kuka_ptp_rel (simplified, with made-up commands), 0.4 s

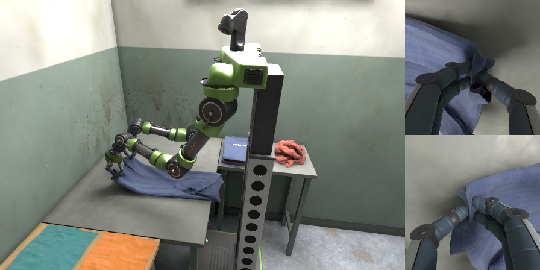R joints -10 21 85 -12 -67 -162, 657 -142 915, 0 0 -100, -99 12 0, 2, tips 0 -13 146, 12 7 146, -12 6 147. L joints -20 24 80 -18 -68 -152, 655 51 915, 1 0 -100, 99 12 1, 2, tips 0 13 145, 12 -7 146, -12 -5 146. Torso joints 678. Base. Camera 15 1112 1760, 13 -88 -46, -99 -15 2

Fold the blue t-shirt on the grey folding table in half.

R: PTP_REL {A1 -0.52, A2 -2.83, A3 9.51, A4 -0.32, A5 -4.01, A6 -0.54}
R: GRIP(0.0)
L: PTP_REL {A1 -1.12, A2 -2.89, A3 9.83, A4 -1.05, A5 -4.23, A6 -0.76}
L: GRIP(0.0)
